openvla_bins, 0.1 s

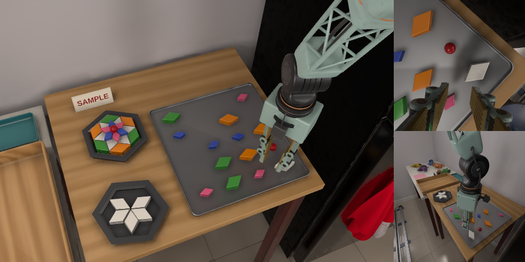R 214 77 1139, -5 60 80, 82 48 -30, 40. Camera 1026, 4 -59 -81

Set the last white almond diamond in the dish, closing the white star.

136 127 130 129 130 130 58
